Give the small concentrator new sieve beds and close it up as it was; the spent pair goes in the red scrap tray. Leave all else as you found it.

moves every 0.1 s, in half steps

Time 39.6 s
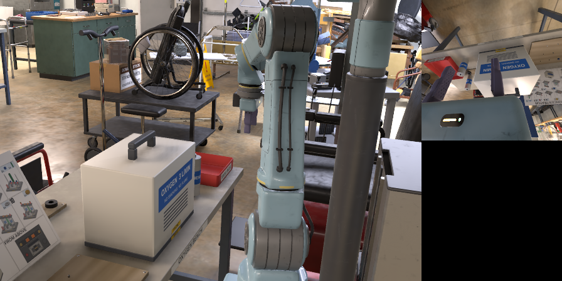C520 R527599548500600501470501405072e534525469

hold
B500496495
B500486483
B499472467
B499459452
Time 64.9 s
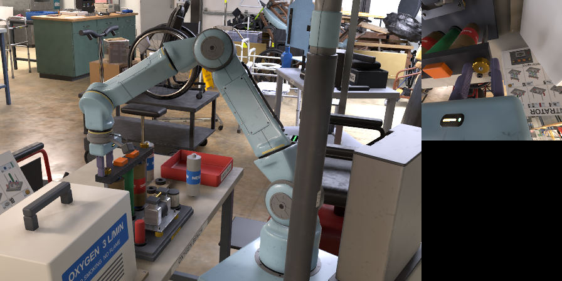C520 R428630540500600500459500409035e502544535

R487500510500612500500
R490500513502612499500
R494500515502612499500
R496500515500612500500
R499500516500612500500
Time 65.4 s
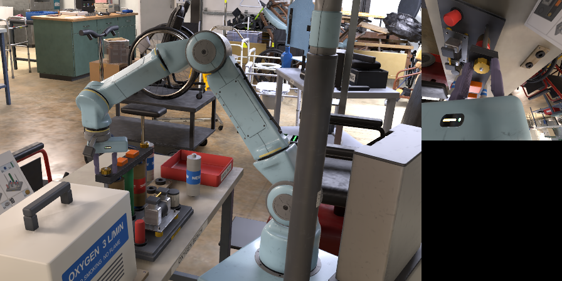C520 R426630543500600500400500491035e498544529

R502500516500612500500
R506502515500612500500e496498485
R510502513500612500500e499496486
R511500512500612500500
R513498508502612499500
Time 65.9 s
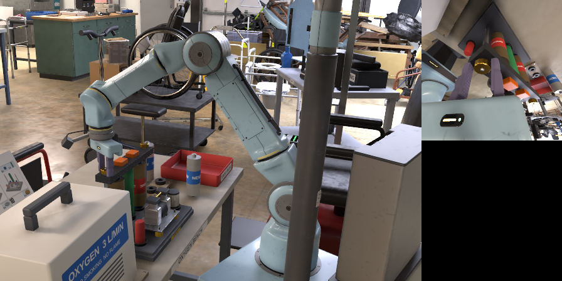C520 R428631547500600500443500582035e497543523

R514500505502610499500
R513500498500596500500
R511500494500576500500
R506500495500544500500
hold
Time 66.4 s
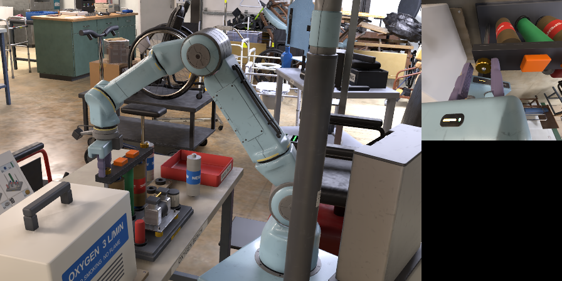C520 R431630547500600500517500598035e497542517

hold
hold
R500500497500498500487
hold
hold
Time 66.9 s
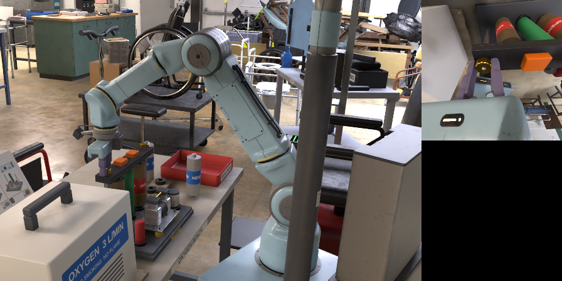C520 R431630547500600500518500598026e497542517

hold
R499500498499490498500
R496500498499462498496
R493500498498430501500
R490500497498406501500
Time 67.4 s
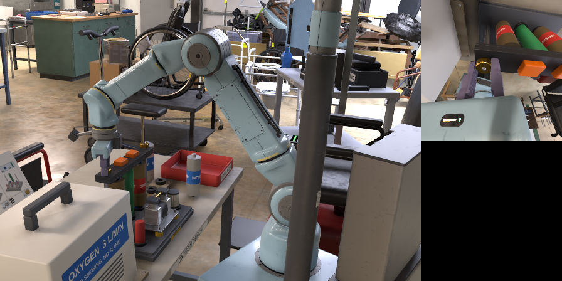C520 R430630547500600500491500600025e497542519

R489500496498392501500
R490500493500388500500e504504532
R490500490500388500500
R493500488497386500500
R495500486497388500500
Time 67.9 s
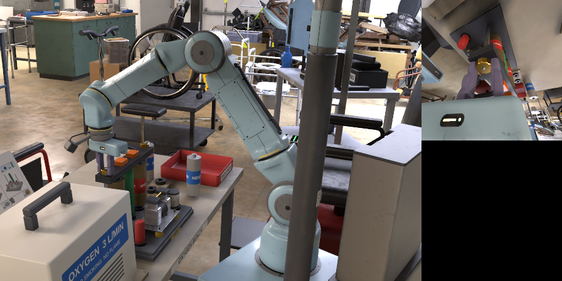C520 R428630545500600500410500543025e498543526

R498500487498388501500
R500500487498388501500
R502500489498388501500
R504500489498388501500
R507500490498386501500e513502528
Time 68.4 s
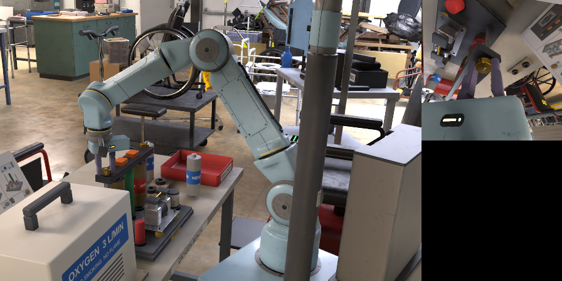C520 R428630542500600500418500443025e500544532

R508500491498386501500e514502529
R508498494498388501500e514502529
R509498496498388501500e514504529
R509500498498390501500
R508498501498390501500
